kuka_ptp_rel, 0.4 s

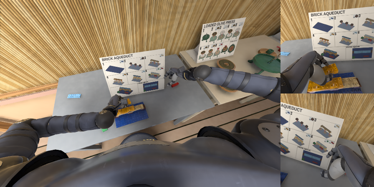R joints 59 76 -82 122 50 -35 68, 474 -237 889, -1 42 -91, 100 1 0, 28, tips 15 17 124, 15 77 126, 6 43 74, -10 40 66, -21 40 59. L joints 39 42 -88 137 -6 -87 125, 374 53 845, 20 -48 -86, -93 -38 0, 15, tips 15 -26 124, 15 -67 125, 7 -45 63, -10 -43 56, -22 -42 50. Torso joints 692. Base. Head -8 60. Camera 116 -10 1386, 50 -7 -87, -14 -99 0

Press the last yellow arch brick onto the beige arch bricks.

R: PTP_REL {A1 5.68, A2 -2.82, A3 0.62, A4 -12.84, A5 9.36, A6 -5.35, A7 -12.96}
R: GRIP(28.8)
L: PTP_REL {A1 2.12, A2 -10.59, A3 -3.81, A4 -5.60, A5 1.04, A6 2.39, A7 -4.68}
L: GRIP(0.0)
SET_torso({t1 -1.7})
